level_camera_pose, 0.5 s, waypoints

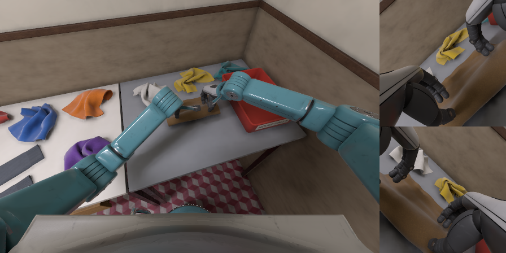R 79 504 438, -7 100 0, -39 -2 92, 34, tips 15 23 124, 21 71 125, 4 71 125. L -58 503 394, 6 100 4, 20 2 -98, 23, tips 16 -30 124, 21 -66 125, 4 -69 125. Base. Head 0 57. Camera 554, 0 84 54, 100 0 0
R520626359493600500461498592034t500500500i500500500m500500500 L486626348506600504520502402023t500500500i500500500m500500500 B500500500 E500500

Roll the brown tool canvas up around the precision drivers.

R519626359493600501461497592045t500494500i500506500m500506500 L486626348505600504520503402036t500509501i500493500m500496500
